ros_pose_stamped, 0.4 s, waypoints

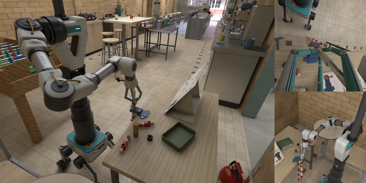R 377 158 100, -11 34 -94, 22 93 31, 16, tips 0 -14 198, 13 7 199, -12 7 199. Base. Camera 871 -547 661, -48 72 -50, 83 56 2
pose: {position: {x: 0.3768, y: 0.1578, z: 0.1004}, orientation: {x: -0.099, y: -0.979, z: -0.164, w: 0.072}}
gripper: {position: 0.0155}
thumb: {thumb_x: 0.0000, thumb_y: -0.0145, thumb_z: 0.1983}
index: {index_x: 0.0130, index_y: 0.0066, index_z: 0.1990}
middle: {middle_x: -0.0116, middle_y: 0.0069, middle_z: 0.1992}
base: {forward: 0.0000, left: 0.0000, turn_left: 0.000}

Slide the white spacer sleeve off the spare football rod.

pose: {position: {x: 0.3765, y: 0.1585, z: 0.1413}, orientation: {x: -0.099, y: -0.979, z: -0.165, w: 0.072}}
gripper: {position: 0.0005}
thumb: {thumb_x: 0.0000, thumb_y: 0.0002, thumb_z: 0.1933}
index: {index_x: -0.0079, index_y: -0.0035, index_z: 0.1901}
middle: {middle_x: 0.0087, middle_y: -0.0047, middle_z: 0.1899}
base: {forward: 0.0004, left: -0.0004, turn_left: 0.001}
